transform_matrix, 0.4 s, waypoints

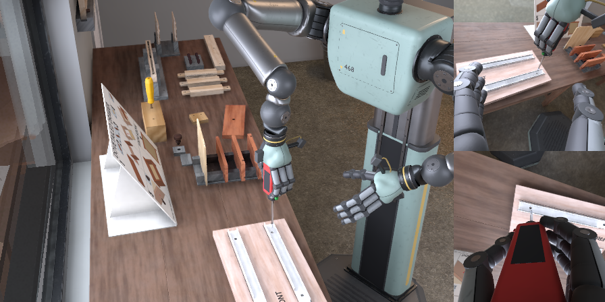R 472 -20 191, -1 -1 -100, 18 98 -1, 36, tips 0 -25 144, 23 24 147, 0 29 146, -23 28 147. L 419 187 250, 46 -75 -47, -81 -57 12, 126, tips 0 76 145, 23 -74 147, 0 -74 147, -23 -74 147. Base. Camera 1460 939 1204, -55 -63 -55, -75 66 -2
right matrix: -0.984 0.178 -0.006 0.472 0.178 0.984 -0.012 -0.020 0.003 -0.013 -1.000 0.191; gripper: 0.036; thumb: 0.000 -0.025 0.144; index: 0.023 0.024 0.147; middle: 0.000 0.029 0.146; ring: -0.023 0.028 0.147
left matrix: 0.358 -0.815 0.456 0.419 -0.333 -0.568 -0.753 0.187 0.872 0.117 -0.475 0.250; gripper: 0.126; thumb: 0.000 0.076 0.145; index: 0.023 -0.074 0.147; middle: 0.000 -0.074 0.147; ring: -0.023 -0.074 0.147
base: 0.000 0.000 0.000

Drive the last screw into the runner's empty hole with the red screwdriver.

right matrix: -0.984 0.179 -0.005 0.469 0.179 0.984 -0.011 -0.021 0.003 -0.012 -1.000 0.175; gripper: 0.021; thumb: 0.000 0.006 0.130; index: 0.023 0.004 0.140; middle: 0.000 0.019 0.143; ring: -0.023 0.009 0.141
left matrix: 0.357 -0.815 0.457 0.419 -0.334 -0.568 -0.752 0.186 0.872 0.116 -0.476 0.250
